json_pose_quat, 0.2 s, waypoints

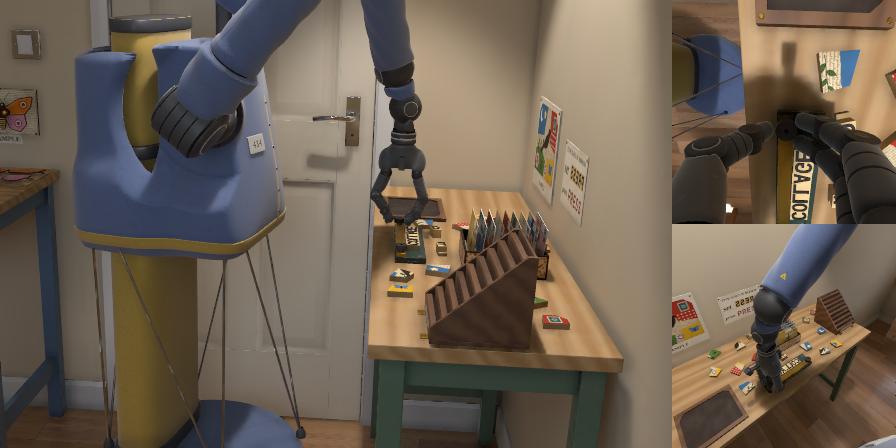R 480 67 867, 0 0 -100, 99 17 0, 25, tips 0 -24 177, 15 23 178, -15 23 178. Base. Camera 824 -1874 1414, -24 93 -28, 97 26 3
{"arm": {"position": [0.480, 0.067, 0.867], "rotation": [0.001, 0.644, 0.765, -0.002], "gripper": 0.025, "thumb": [0.000, -0.024, 0.177], "index": [0.015, 0.023, 0.178], "middle": [-0.015, 0.023, 0.178]}, "base": [0.000, 0.000, 0.000]}

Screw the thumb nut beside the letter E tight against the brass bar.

{"arm": {"position": [0.480, 0.067, 0.865], "rotation": [0.000, 0.593, 0.805, -0.001], "gripper": 0.024}}
